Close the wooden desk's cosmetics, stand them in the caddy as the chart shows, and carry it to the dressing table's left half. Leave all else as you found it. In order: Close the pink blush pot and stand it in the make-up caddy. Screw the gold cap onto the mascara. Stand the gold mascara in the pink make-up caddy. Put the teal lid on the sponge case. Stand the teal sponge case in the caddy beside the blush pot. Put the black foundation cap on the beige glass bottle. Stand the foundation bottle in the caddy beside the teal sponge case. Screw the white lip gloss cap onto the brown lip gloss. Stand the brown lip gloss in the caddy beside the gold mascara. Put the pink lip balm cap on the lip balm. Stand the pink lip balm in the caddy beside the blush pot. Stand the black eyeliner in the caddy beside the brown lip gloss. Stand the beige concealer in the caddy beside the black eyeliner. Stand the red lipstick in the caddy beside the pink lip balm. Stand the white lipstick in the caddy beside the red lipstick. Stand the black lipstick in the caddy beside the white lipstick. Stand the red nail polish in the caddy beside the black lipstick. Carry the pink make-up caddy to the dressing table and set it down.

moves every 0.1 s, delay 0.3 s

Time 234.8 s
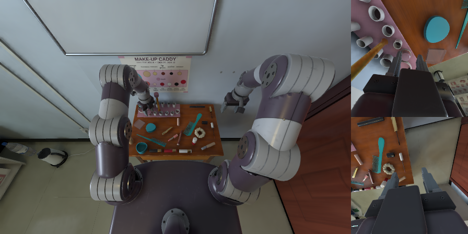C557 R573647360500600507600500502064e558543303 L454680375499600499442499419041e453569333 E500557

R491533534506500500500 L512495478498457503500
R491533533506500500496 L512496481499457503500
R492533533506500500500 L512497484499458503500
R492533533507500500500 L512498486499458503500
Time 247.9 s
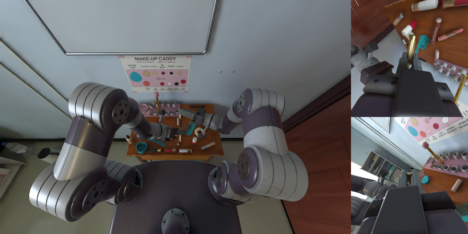C557 R505637350410508543538564567015e555567306 L507657330568567531429550549015e461552293 E500557

R500508490
hold
R500501498
hold
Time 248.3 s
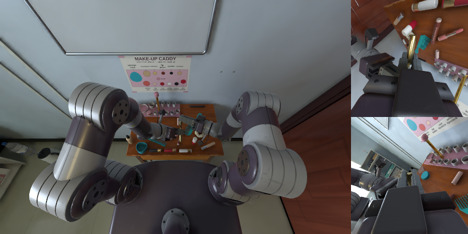C557 R505642345410508543538564567015e555570307 L507657330568567531429550549015e461552293 E500557

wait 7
R500500499
hold
hold
hold
hold
R500500499499501501500
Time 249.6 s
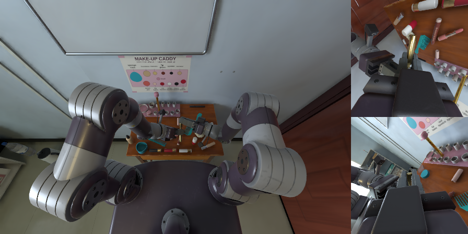C557 R505644343410508543538564567015e556572307 L507657330568567531429550549015e461552293 E500557

R500501498
R499503496
R499504494
R500504494
R500504495
hold
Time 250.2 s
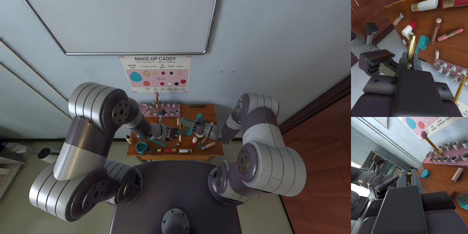C557 R505644343410508544538565566015e556573307 L507657330568567530429550549015e461552293 E500557

R499502496
hold
hold
R499500498
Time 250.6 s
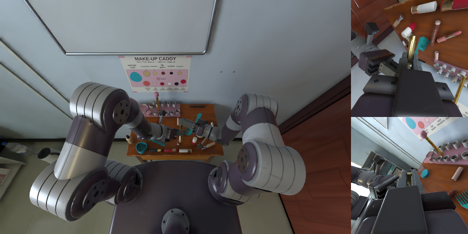C557 R506645342411507544538565566015e556573307 L507658329567568530429550549015e461552293 E500557

R499498501
R500497502
R500497501499500500500
R500499499
R500501497
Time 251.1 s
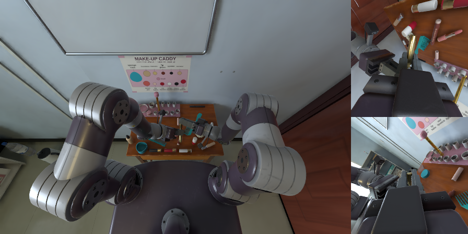C557 R506644343410508544538566566015e556572307 L507657330568567531429550549015e461552293 E500557

R500502496
R500502497
R500501498
hold
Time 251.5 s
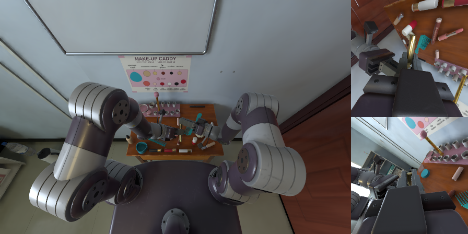C557 R506645342410508544538566565015e556573307 L507657330568567531429550549015e461552293 E500557

hold
R500500498
R500501497
hold
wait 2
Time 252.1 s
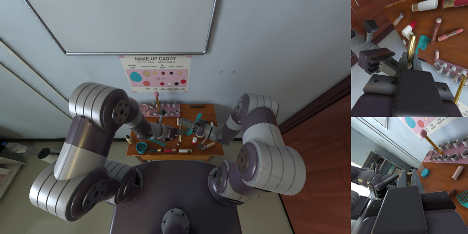C557 R506645342410508544538566565015e556573307 L507657330568567530429550549015e461552293 E500557

R500500498500500500510
R500500498500500500509
hold
hold
R507499497501500499500
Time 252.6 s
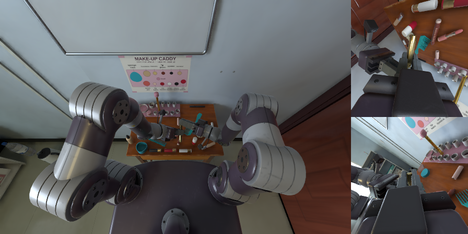C557 R506645341411508544537566565025e556573308 L507657330568567530429550549015e461552293 E500557

R519497491502499498500
R521497494508499494500 L497499506504506504500e500498506
R511500506518498486503 L492500519510516512500
R501502516525496480505e492495491 L486501528515523518500
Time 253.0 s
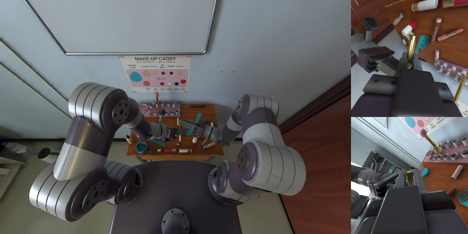C557 R507645341411508544538566565024e558573307 L507657330568567531429550549015e461552293 E500557

R496502521529495478500 L484500532517525519500
R494501521530494477503 L484499532518525519500
R493501520530494477500e490493502 L485499532518525519500e500499507
R493502519529493477503 L486499532517525520500
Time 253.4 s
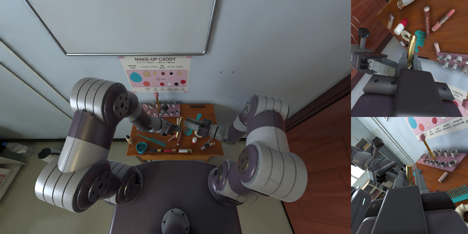C557 R512646343411514543545541579029e560571304 L503658337563573526435532569015e460551297 E500557

R492502520529493478500 L486498532517525520500
R492502520529492478500 L485498532518525519500
R491501518529491477500 L485498532518525519500
R490501517529490477500 L485498533517525519500
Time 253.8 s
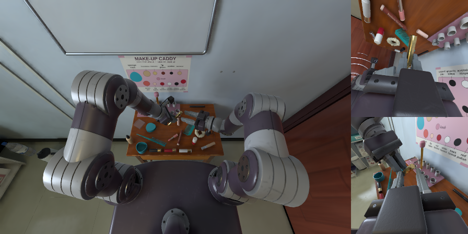C557 R509646353413525543539479590035e554568303 L496657354548584524469491595015e460550303 E500557

R489501517529490478500e491497504 L485498533517525519500
R491501514523492483500e493498504 L489498525514519515500
R496500506511496491500 L495498511507509507500
hold
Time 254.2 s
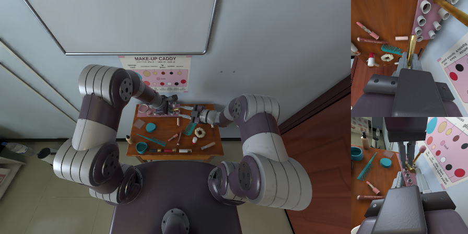C557 R505647362417534544511433573035e550568303 L489657369534589531513464592015e461551309 E500557

hold
hold
hold
hold
